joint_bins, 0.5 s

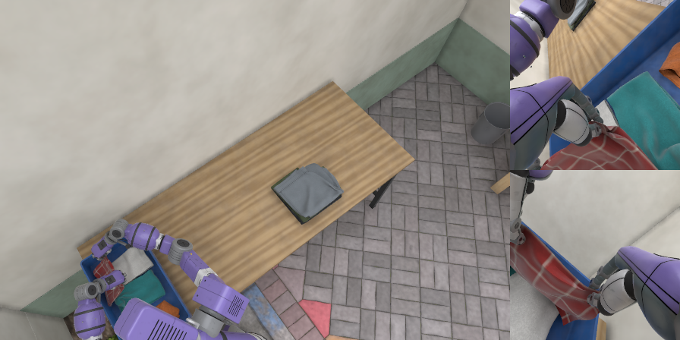R joints 87 22 -32 54 76 -68 -58, 697 -137 176, 25 15 -96, 42 87 24, 0, tips 16 45 122, 23 57 126, 3 54 125, -12 49 122. L joints 102 11 -68 65 94 -79 -71, 557 -66 176, 22 0 -98, 45 89 10, 0, tips 13 -45 122, 21 -56 125, 4 -56 126, -12 -51 122. Torso joints 425. Base. Camera -213 -104 1983, 22 -37 -90, -90 -43 -5

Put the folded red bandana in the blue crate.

113 140 133 136 133 126 119 0 128 128 128 128 128 128 128 128 128 128 128 128 119 115 121 126 118 138 136 0 128 128 128 128 128 128 128 128 128 128 128 128 128 128 128 128
